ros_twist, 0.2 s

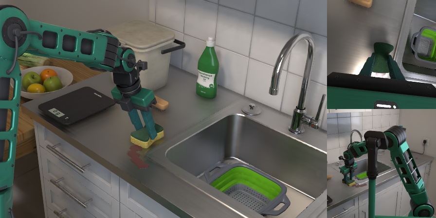R 591 456 24, 28 14 -95, 76 -64 13, 41. Camera 592 -807 840, 3 86 -50, 100 -2 3

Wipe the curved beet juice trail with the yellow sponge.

twist: {linear: {x: -0.058, y: -0.054, z: -0.003}, angular: {x: -0.03, y: 0.03, z: 0.49}}
gripper: {position: 0.039}
